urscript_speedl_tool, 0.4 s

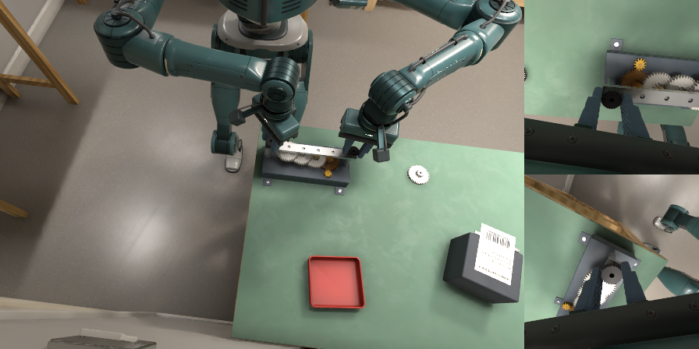R 50 626 376, -1 100 0, -56 0 83, 27. L 247 625 355, 0 100 0, -97 0 24, 27. Base. Camera 735, 4 91 42, 100 -5 0

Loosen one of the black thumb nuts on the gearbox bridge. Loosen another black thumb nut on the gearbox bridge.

speedl(in_tool([0.000, 0.001, 0.000, 0.01, 0.01, -1.95]), a=5) # right
rq_move(202) # right
speedl(in_tool([0.000, 0.000, 0.000, -0.01, 0.02, -2.04]), a=5) # left
rq_move(203) # left
set_base([0.000, 0.000, 0.000])
